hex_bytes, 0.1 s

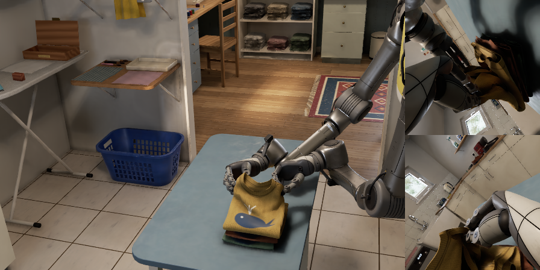R 62 779 1271, -16 12 -98, -98 9 17, 0, tips 16 39 136, 26 54 135, 10 57 137, -11 52 131. L 196 777 1228, -49 12 -87, 85 -15 -50, 0, tips 17 -43 135, 26 -56 136, 8 -57 135, -11 -51 132. Base. Camera 1703, -2 42 91, 100 5 0

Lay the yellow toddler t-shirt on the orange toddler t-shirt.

7BA7FF7D9800800800FFF8008007F380080080080080080080080080083F7E67E5800800800FFF800800800800800800800800800800800800800800800
